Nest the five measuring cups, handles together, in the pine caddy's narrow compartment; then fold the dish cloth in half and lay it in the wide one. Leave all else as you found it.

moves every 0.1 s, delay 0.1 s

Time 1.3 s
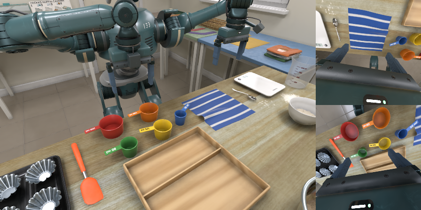C536 R479576377500600500591500542110e404533371 L568575423500600501410500457110e589532493

hold
hold
hold
R494505500500506500460
R487511499500513500460
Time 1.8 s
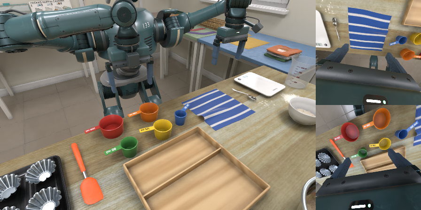C536 R478576377501600500591500541110e403533372 L568575423500600501410500457110e589532493

R476520498500524500460
R467527498500534500460
R461532498501539500460
R459534498501542500460e458513511
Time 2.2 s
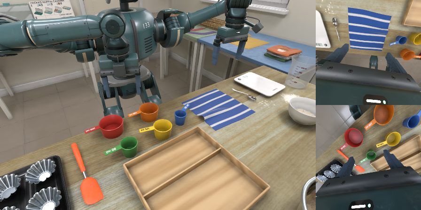C536 R467586376501600500600499501077e389539373 L568575423500600501410500457110e589532493

R458535498500543500465
R458534498500543501500
R459534498500542501500
R462534498500539500500
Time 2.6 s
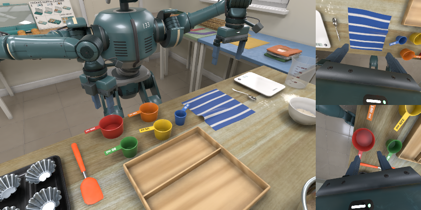C536 R448602375500600500579500439041e370547380 L568575423500600501410500457110e589532493

R473534499500528500500
R485533499500515501500
R495527499500506501500
R499519500
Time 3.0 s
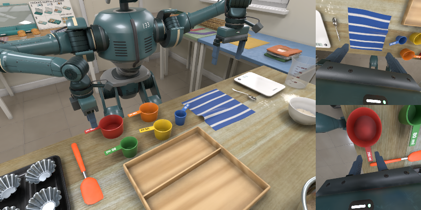C536 R438617374500600500553500415038e363554384 L568575423500600501410500457110e589532493

R500512500500500500500
R500505500
R500502500
hold
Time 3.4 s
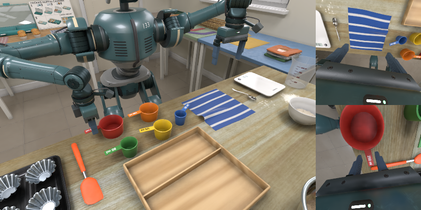C536 R438621374500600500552500415038e364555384 L568575423500600501410500457110e589532493

hold
hold
R500500498
R499500497500500500462
hold
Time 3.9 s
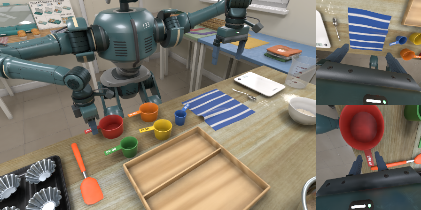C536 R438622373500600500552500415038e364555384 L568575423500600501410500457110e589532493

hold
hold
hold
hold
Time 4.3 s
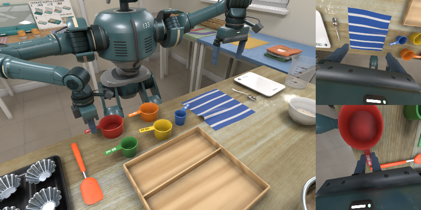C536 R437622373500600500552500415017e364555384 L568575423500600501410500457110e589532493

R500499500
R500492500e499495501
R502483499e499490501
R509471495
R518463490
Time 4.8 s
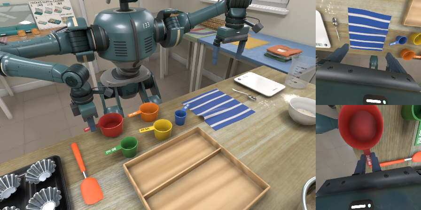C536 R438616373500600500552500415017e365551383 L568575423500600501410500457110e589532493

R533473482
R547488475
R553497472
R554500472499499500500e554493479
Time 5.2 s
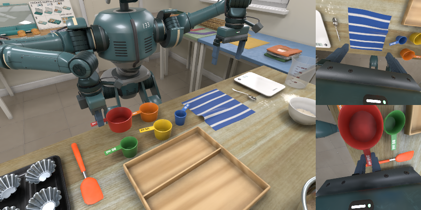C536 R455606364499600501552501415017e383546373 L568575423500600501410500457110e589532493

R553500472e555493484
R553500471
R554501471499499499500
R553501471
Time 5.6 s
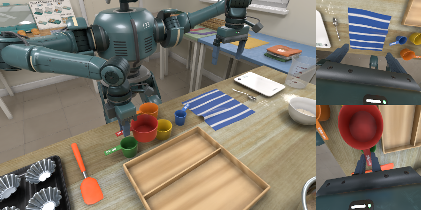C536 R476606354499600501553501415017e402544368 L568575423500600501410500457110e589532493

R550500473
R546499475
R534500481
R521501488
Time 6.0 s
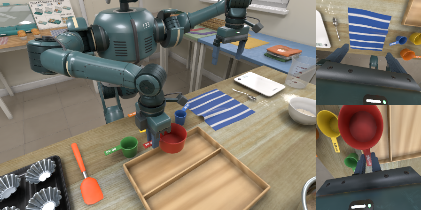C536 R498606343500600501554501416017e427547369 L568575423500600501410500457110e589532493

R509500493
R502500497499500500500
R500500499
hold
